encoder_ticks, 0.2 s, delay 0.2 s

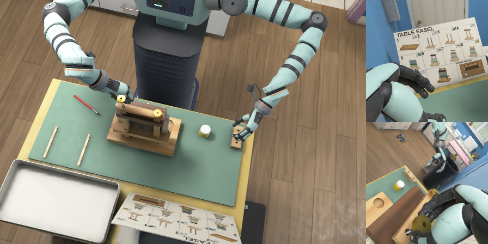R joints 89 42 -53 69 143 -99 -16, 536 -59 353, 0 2 -100, -6 100 2, 20, tips 13 23 104, 20 55 105, 4 56 105. L joints 30 95 -40 109 103 -20 44, 494 350 222, 18 -58 -79, -98 -15 -12, 34, tips 12 -16 104, 20 -62 105, 6 -63 105. Torso joints 300. Base. Camera 999 161 1312, -41 -1 -91, -21 97 9
3059,2522,1449,2832,3678,917,1871,20,13,23,104,20,55,105,4,56,105,2384,3133,1595,3292,3216,1817,2545,34,12,-16,104,20,-62,105,6,-63,105,300,0,0,2048

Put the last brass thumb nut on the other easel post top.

3048,2500,1451,2812,3667,915,1836,6,14,38,99,19,47,102,5,48,102,2381,3135,1595,3296,3208,1828,2547,35,12,-16,104,20,-62,105,5,-63,105,300,0,0,2048
